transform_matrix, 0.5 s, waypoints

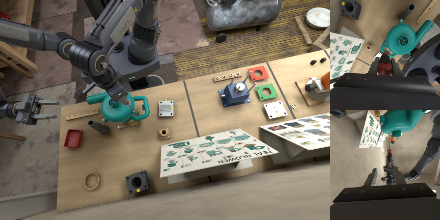R 405 -196 336, 18 98 -7, -98 18 -1, 45. L 421 75 349, 0 0 -100, -88 -48 0, 32. Base. Camera 714 242 888, -36 -3 -93, 19 98 -10
right matrix: -0.005 -0.983 0.181 0.405 -0.068 0.181 0.981 -0.196 -0.998 -0.008 -0.068 0.336; gripper: 0.045
left matrix: 0.483 -0.876 0.001 0.421 -0.876 -0.483 0.000 0.075 0.001 -0.001 -1.000 0.349; gripper: 0.032
base: 0.000 0.000 0.000

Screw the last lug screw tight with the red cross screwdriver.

right matrix: -0.004 -0.983 0.181 0.405 -0.068 0.181 0.981 -0.196 -0.998 -0.008 -0.068 0.336
left matrix: 0.677 -0.736 0.003 0.421 -0.736 -0.677 -0.001 0.076 0.003 -0.002 -1.000 0.340; gripper: 0.028
